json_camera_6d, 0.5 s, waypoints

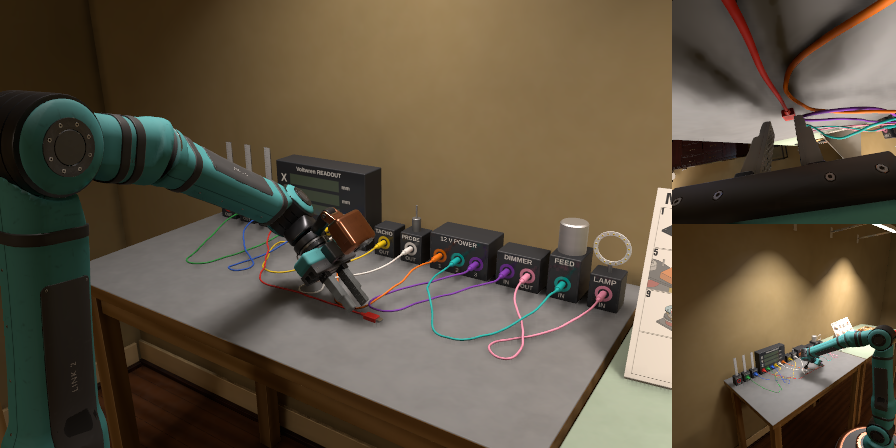R 36 144 1164, 59 76 -27, 67 -27 69, 26. Camera 561, -3 -94 -34
{"arm": {"position": [0.036, 0.144, 1.164], "rotation": [-0.453, 0.592, 0.666, 0.666, -0.272, 0.695], "gripper": 0.026}}

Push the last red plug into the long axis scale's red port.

{"arm": {"position": [0.053, 0.157, 1.164], "rotation": [-0.455, 0.590, 0.666, 0.665, -0.272, 0.696], "gripper": 0.026}}
